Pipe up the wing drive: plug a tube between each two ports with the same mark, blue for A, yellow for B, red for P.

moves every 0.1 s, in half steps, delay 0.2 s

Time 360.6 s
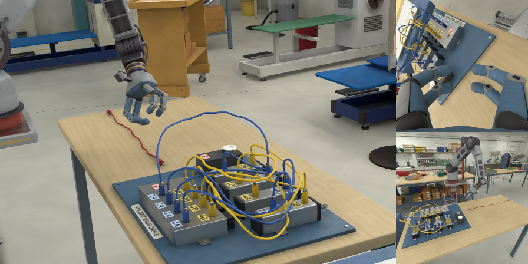C518 R459633677520571432417549527032t518476631i518524631m482524630r482476631e422503693

R508554522487464534500
R507558524487466532500
R507560524488466530500
R505560524490468531500
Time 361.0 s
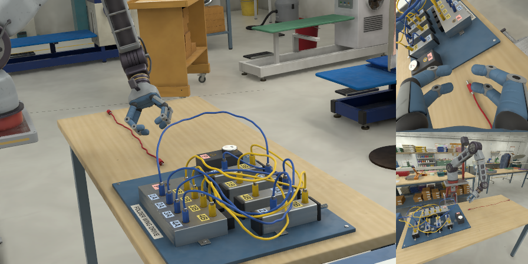C518 R461642682521569431405530501032t518476631i518524631m482524630r482476631e424511698

R506556522490470529500
R505544517491476523500
R503532513495484515500
R503516507498492508500
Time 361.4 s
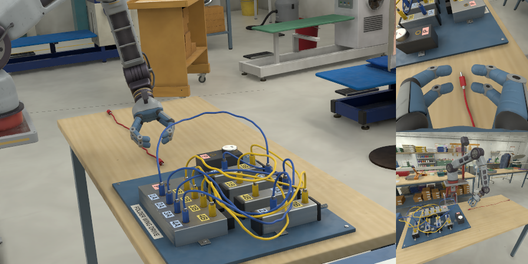C518 R462656687522568430403505475032t518476631i518524631m482524630r482476631e426525705

R502506502500496502500
hold
hold
hold
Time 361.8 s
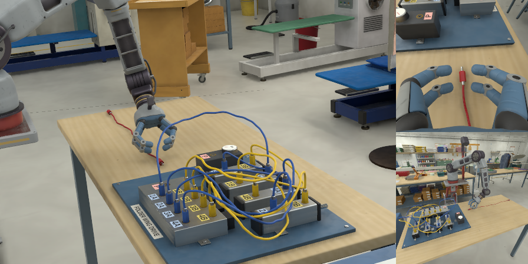C518 R463659688522568430405500469032t518476631i518524631m482524630r482476631e427528706

R498510502500492500500t500503500i500496500m500497500r500504500
R496522501500484502500t500505500i500495500m500495500r500505500
R496526501i500495500r500505500
R500522500t500503500i500495500m500495500r500505500
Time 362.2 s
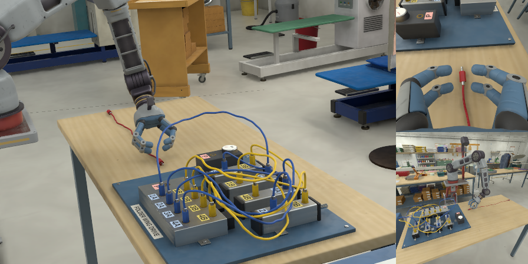C518 R462660689525568431406500466028t518478631i518522631m482523630r482477631e426529707

R502518500502498498500t500502500i500495500m500495500r500505500
R500516500t500502500i500495500m500495500r500505500
R498512500500500500500t500503500i500495500m500495500r500505500
R500510500t500504500i500495500m500495500r500505500
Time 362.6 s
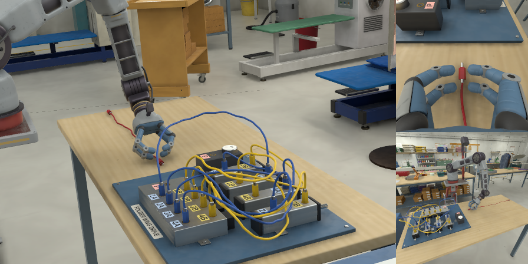C518 R462664689528568432407500462019t518482631i518517631m482517630r482483631e426531708

Rt500504500i500495500m500495500r500505500
Rt500504500i500495500m500495500r500505500
Rt500504500i500495500m500495500r500505500
Rt500504500i500495500m500495500r500505500
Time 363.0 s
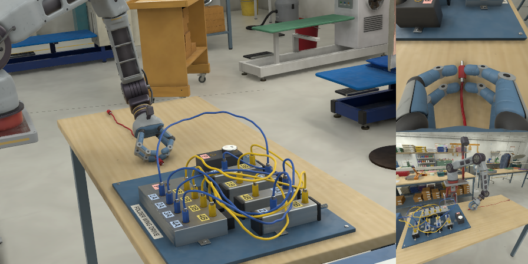C518 R462666689528568432407500462009t518486631i518511631m482511630r482488631e426533708

Rt500504500i500495500m500495500r500505500
Rt500505500i500495500m500494500r500506500
Rt500505500i500495500m500498499r500502499
Rt500505499i500495499
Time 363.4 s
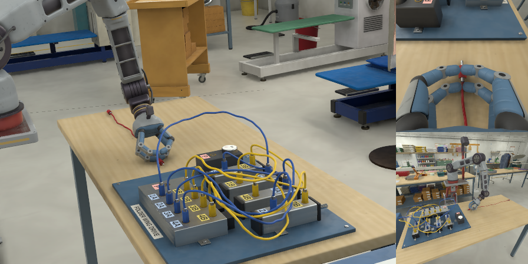C518 R462666689528568432407500462000t518491631i518505631m482508632r482491632e426533708

R500500498t500506499m500499498
R500492500
R500478500t500507498
R500452500t500508493i500487490m500489493r500511493
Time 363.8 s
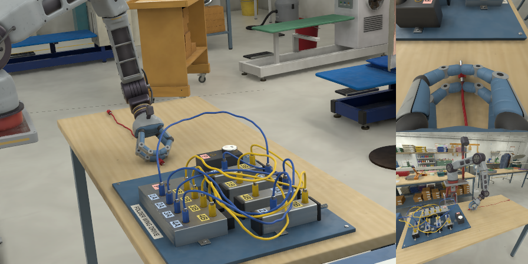C518 R462666689527568432407500462000t518493632i518505633m482509632r482491632e426533708

R500428498501502496500t500516486i500474479m500476483r500523483
R506404491507514485500t500523477i500465464m500467470r500532470
R514386482514526472500t500525476i500464461m500465466r500534466
R522376472521538459500i500464461
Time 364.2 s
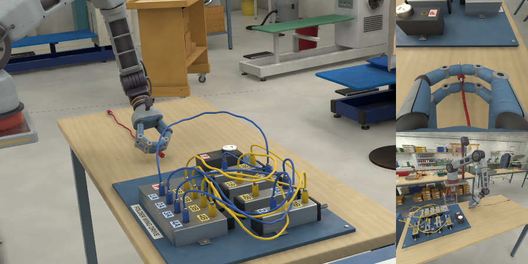C518 R462657688528568432407501463000t518495632i518505632m482508631r482492631e425525706

R525378468525546450500
R525394466527552446500
R525414468527552446500
R529438469527552446500i500464462
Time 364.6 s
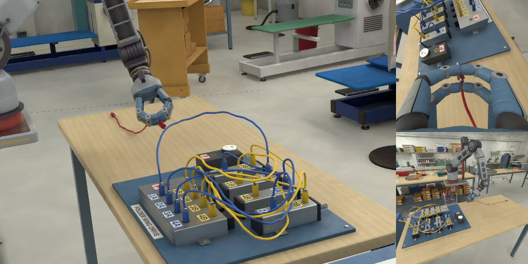C518 R467630683530570435406534493000t518496631i518504632m482507630r482492630e420499691

R529458469527554446500
R528478471529554447500
R530492473531552447500
R532504474531552447500
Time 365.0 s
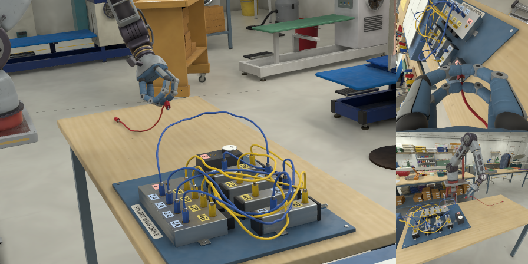C518 R472619677532571437426561530000t518496631i518504632m482507630r482492630e419491684

R534508474531554449500
R535510477533554450500
R537510479535554450500
R537508479535554450500
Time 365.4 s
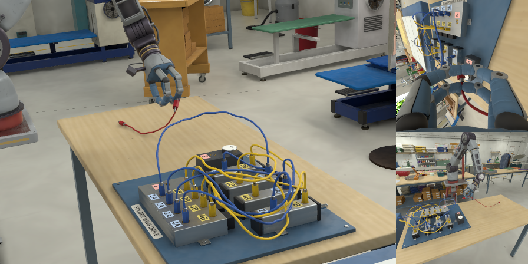C518 R478619672536572440470570565000t518496631i518504632m482507630r482492630e422490680

R539508477535554450500
R539508477534554452500
R541512480536554452500
R541518480534552456500
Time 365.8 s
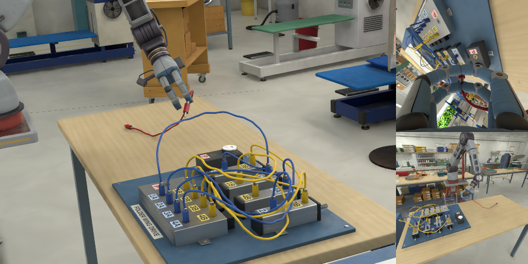C518 R487621667539573443527550582000t518496631i518504632m482507630r482492630e427492675

R539530481533548458500
R536550483530542463500
R532564484527538467500
R525572487519530475500
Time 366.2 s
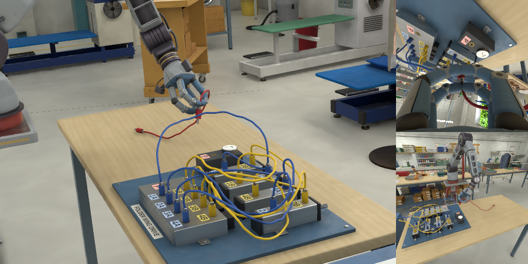C518 R495626663542573446566516573000t518496631i518504632m482507630r482492630e433496673

R516568491514520482500
R509554496508510489500
R505536497506506493500
R502520498
